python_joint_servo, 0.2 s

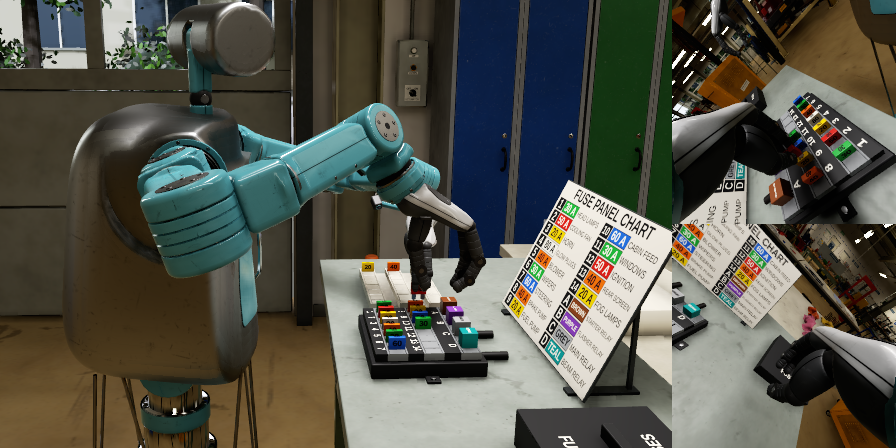R joints 119 83 -93 133 -104 78 -129, 417 -327 245, 0 0 -100, 100 1 0, 27, tips 15 26 124, 21 68 126, 4 68 125. L joints 73 40 -70 101 98 -62 -38, 455 71 108, 0 -10 -99, 0 99 -10, 4, tips 15 -37 124, 21 -56 125, 3 -56 125. Torso joints 316. Base. Camera 219 -1284 559, 6 97 -24, 100 -6 1
right.servo_j([2.075, 1.456, -1.632, 2.325, -1.809, 1.357, -2.255])
right.gripper.move(0.027)
right.move_thumb(0.015, 0.026, 0.124)
right.move_index(0.021, 0.068, 0.126)
right.move_middle(0.004, 0.068, 0.125)
left.servo_j([1.275, 0.692, -1.222, 1.759, 1.708, -1.078, -0.658])
left.gripper.move(0.004)
left.move_thumb(0.015, -0.037, 0.124)
left.move_index(0.021, -0.056, 0.125)
left.move_middle(0.003, -0.056, 0.125)
torso.move(0.316)
base.move(0.000, 0.000, 0.000)

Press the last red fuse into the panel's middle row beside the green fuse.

right.servo_j([2.075, 1.457, -1.632, 2.325, -1.809, 1.356, -2.255])
right.move_index(0.021, 0.067, 0.126)
left.servo_j([1.298, 0.546, -1.255, 1.719, 1.614, -1.053, -0.541])
left.gripper.move(0.000)
left.move_thumb(0.017, -0.053, 0.118)
left.move_index(0.020, -0.045, 0.121)
left.move_middle(0.004, -0.050, 0.122)
